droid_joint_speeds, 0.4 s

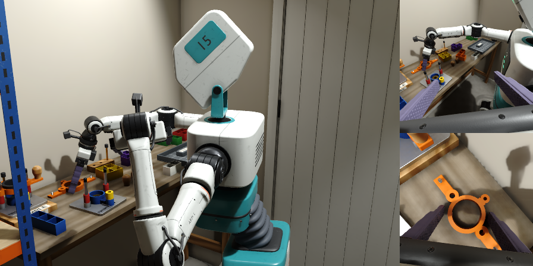R joints 90 9 -89 53 -97 70 18, 674 -36 857, 33 16 -93, 46 -89 0, 102. L joints 4 68 63 131 -36 91 3, 236 232 1148, 32 -83 -46, -89 -43 16, 128. Torso joints 268. Base. Camera -239 1263 1515, 27 -92 -28, -96 -29 0

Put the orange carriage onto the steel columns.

[0.00, 0.00, 0.00, 0.01, -0.01, 0.00, 0.01, 0.43, 0.00, 0.00, 0.00, 0.00, 0.00, 0.00, 0.00, 0.00, 0.000, 0.000, 0.000, 0.000]
